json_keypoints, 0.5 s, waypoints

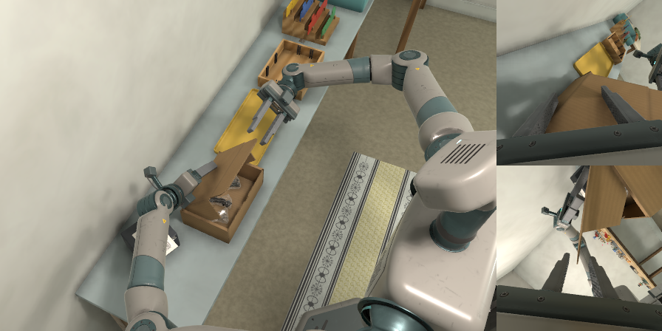R 561 -241 233, -6 100 1, -77 -4 -63, 41. L 678 -109 106, 6 -82 -57, -44 -54 72, 93. Camera 177 488 1242, 29 -50 -82, -87 -49 0
{"right": {"points": [567.9, -360.4, 231.8, 584.7, -239.4, 251.8, 537.7, -241.8, 213.2]}, "left": {"points": [671.2, -10.9, 175.1, 653.4, -139.3, 147.1, 702.7, -78.7, 65.5]}}

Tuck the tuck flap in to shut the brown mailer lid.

{"right": {"points": [567.8, -331.5, 234.3, 581.7, -210.7, 250.1, 542.1, -212.5, 219.9]}, "left": {"points": [671.1, -10.8, 174.8, 653.2, -139.2, 146.7, 702.6, -78.5, 65.2]}}
